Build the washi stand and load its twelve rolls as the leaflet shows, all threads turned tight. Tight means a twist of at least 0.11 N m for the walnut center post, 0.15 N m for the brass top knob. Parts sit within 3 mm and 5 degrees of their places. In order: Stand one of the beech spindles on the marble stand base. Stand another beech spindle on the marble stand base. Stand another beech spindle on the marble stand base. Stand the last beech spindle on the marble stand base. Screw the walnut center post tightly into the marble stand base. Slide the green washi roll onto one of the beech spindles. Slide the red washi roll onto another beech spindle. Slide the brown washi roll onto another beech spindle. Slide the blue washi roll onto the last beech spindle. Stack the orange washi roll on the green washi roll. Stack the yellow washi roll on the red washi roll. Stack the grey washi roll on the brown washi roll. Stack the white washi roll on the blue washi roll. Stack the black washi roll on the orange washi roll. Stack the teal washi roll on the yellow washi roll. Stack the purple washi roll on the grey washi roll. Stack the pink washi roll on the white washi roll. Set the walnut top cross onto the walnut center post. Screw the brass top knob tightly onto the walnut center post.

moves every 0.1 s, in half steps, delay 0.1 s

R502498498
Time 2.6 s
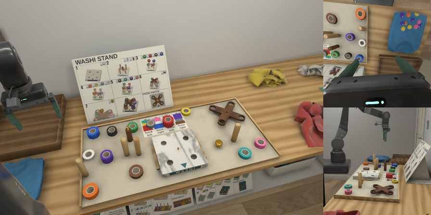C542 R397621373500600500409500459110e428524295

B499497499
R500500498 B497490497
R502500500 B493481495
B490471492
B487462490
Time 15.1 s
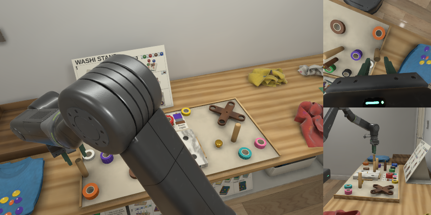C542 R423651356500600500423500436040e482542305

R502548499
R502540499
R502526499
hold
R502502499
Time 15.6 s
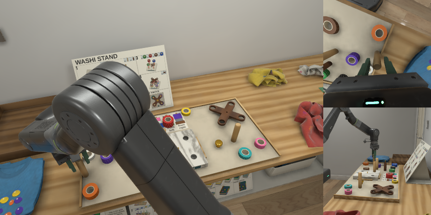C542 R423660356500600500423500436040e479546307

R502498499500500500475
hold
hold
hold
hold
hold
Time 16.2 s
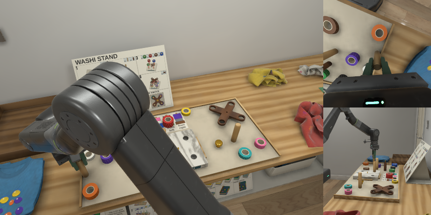C542 R423660356500600500423500436021e478546307

hold
R503498497500500500490
hold
hold
R502498499
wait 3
R506484500501500502500
R515470500
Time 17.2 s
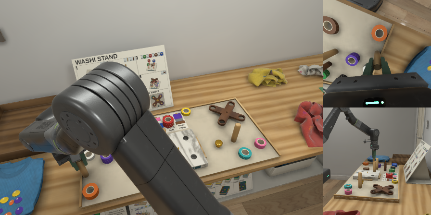C542 R423660357500600500423500436021e479545307

R542456504
R570450507
R598452510
R612462510
R619472513
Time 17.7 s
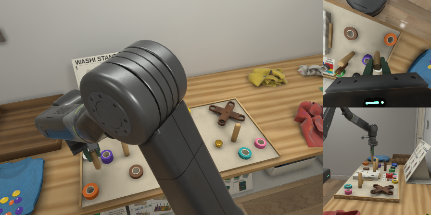C542 R443648359499600500423499436021e495535304

R621480514
R621486514
R623490514
R623496514
R621502514
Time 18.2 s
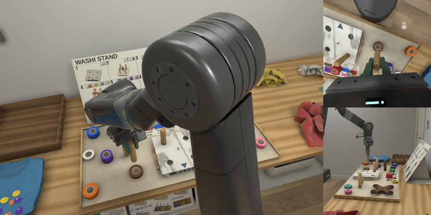C542 R476645363499600500423499436021e513527301

R617510513
R608516511
R583522508
R551524507
R524518504
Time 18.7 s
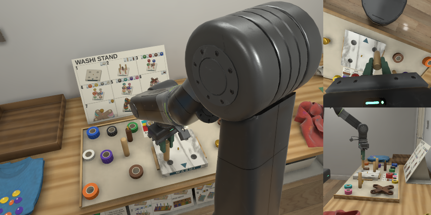C542 R501650365499600500423499436021e521526303

R506508500
hold
hold
R502500499
hold
hold
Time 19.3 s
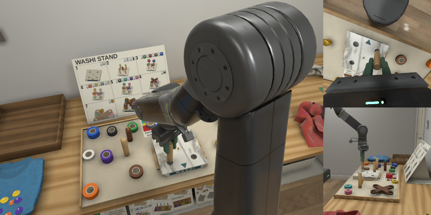C542 R501651366500600500423500436021e521526304

hold
hold
hold
R499500498
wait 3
R500510500
R499520498
R499526498
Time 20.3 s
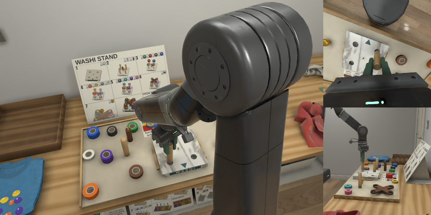C542 R501653366500600500423500436021e520527305

R501526498
R502524499
R500522500
R499512498
hold
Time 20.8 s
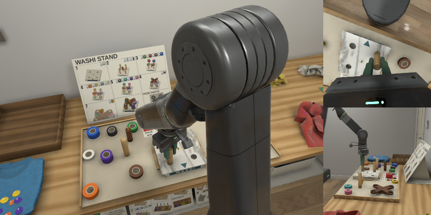C542 R501659366500600500423500436021e518529309

hold
R499502498500500500513
R499500498
R501488498
R502472499
R502448499
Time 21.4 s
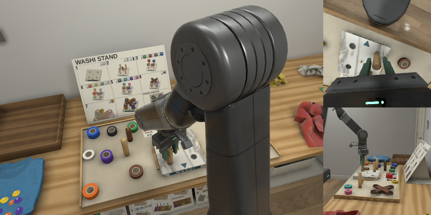C542 R501657365500600500423500436034e519528307

R498432501
R486438502
R467454509498502501506
R437472518498504501500
R408486528500506500500
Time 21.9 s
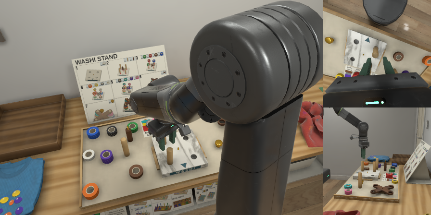C542 R496643367500600500422500437034e520526301

R395500531500506500500
R391510532500506500500
R395518531500506500500
R404520527501506502500
R427522521501506502500
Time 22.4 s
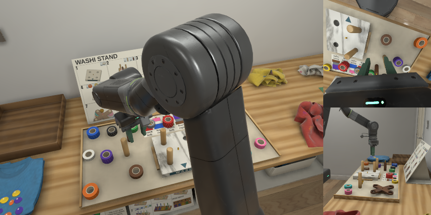C542 R468645376501600500419500441040e504534311

R454520514
R479512506
hold
R502498499
hold
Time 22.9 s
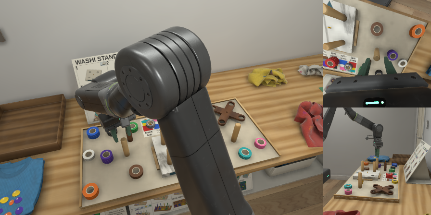C542 R458649378500600500418500443040e499537314

R502500499
hold
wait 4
R503498497
hold
hold
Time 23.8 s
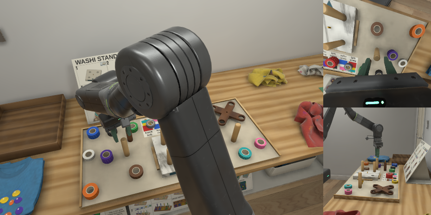C542 R459649378500600500418500443040e499537314

R502498499
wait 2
R502510499
R502522501
R502538501
R502546499
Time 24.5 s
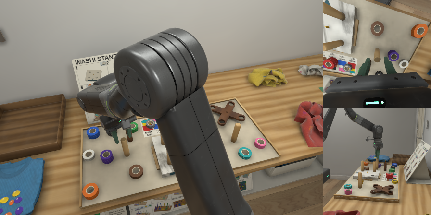C542 R459654379500600500418500443040e498539316

R501540498
R501526498
R501512498
hold
hold
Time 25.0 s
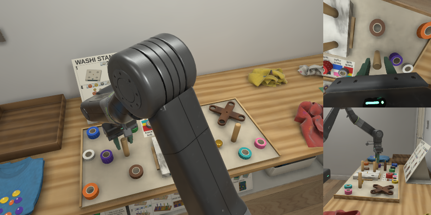C542 R459660379500600500418500443040e495541319

R502498499500500500475
hold
hold
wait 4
R503498497501500502490
hold
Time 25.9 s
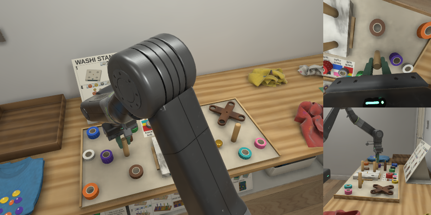C542 R459660379500600500418500443021e495541319

hold
R502498499
R502490499
R504476499
R518454497
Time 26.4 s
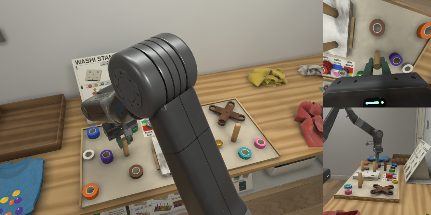C542 R459659379499600500418499443021e496540318

R538430494
R562416492
R586418488499500498500
R604428488
R612442487
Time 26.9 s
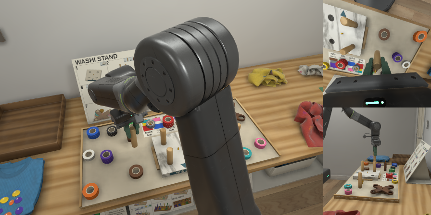C542 R474640377500600500418500443021e512529307

R618458486
R622472485
R624490484
R624510484
R612536487
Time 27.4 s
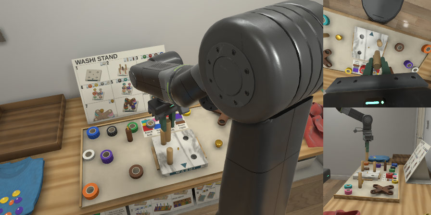C542 R506632373499600500418499443021e528524298

R592566489
R562578492
R532568496
R510544499
R502520499
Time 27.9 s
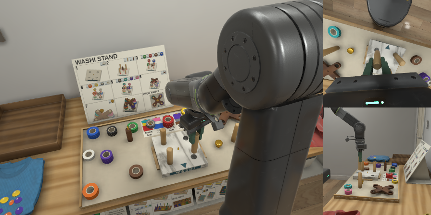C542 R524649371500600499418500443021e529526306

R499506498
R499502498
hold
hold
R501500498
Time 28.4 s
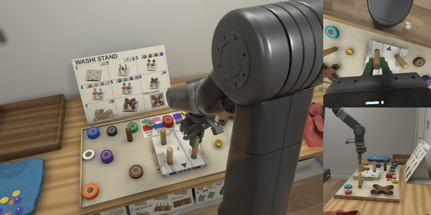C542 R524650371500600500418500443021e529526307

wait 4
R498500499
hold
hold
hold
R501508498
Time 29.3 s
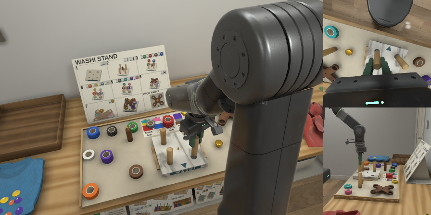C542 R524651371500600500418500443021e529526307

R501520498
R501528498
R499528498
R500524500
R501524496500500500500
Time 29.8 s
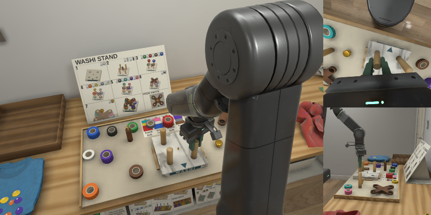C542 R524657372500600501418500443021e527528311

hold
R501502496
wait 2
R501500496498500501513
R501498496
R501486496498500499500
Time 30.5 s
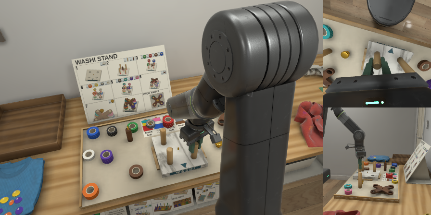C542 R524659372499600501418500443021e527528313

R501468496
R501444496
R504428501
R521434511
R545450521500502500506
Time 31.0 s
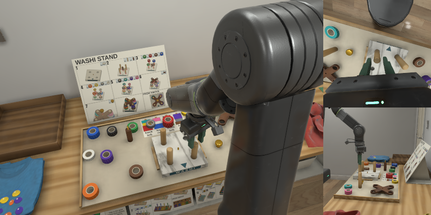C542 R525646372500600500418500443034e531525303

R574468539500506500500
R598480551500506500500
R610494556500506500500
R612506556500506500500
R607518555499506498500
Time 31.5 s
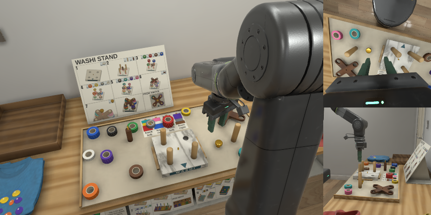C542 R548640384499600500415499447040e538527312

R597528549499506498500
R571534535
R542534520502502499500
R517522508
R504508501
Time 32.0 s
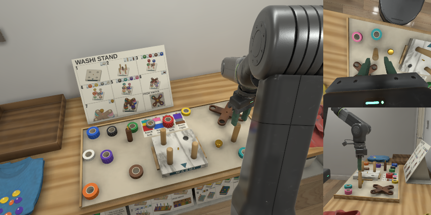C542 R568648394499600499413499450040e545533324

hold
R499500498
hold
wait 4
R497498497
hold
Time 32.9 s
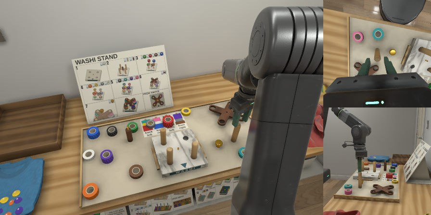C542 R568649394500600500413500450040e545533325

hold
hold
R498510501
R496522501
R496538501
R498544499
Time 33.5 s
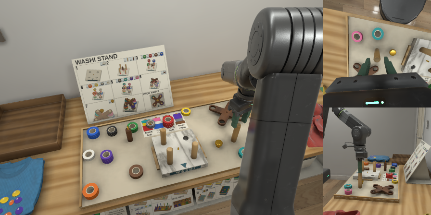C542 R568652394500600500413499450040e545535328

R499540498
R499528498
R499514498
hold
hold
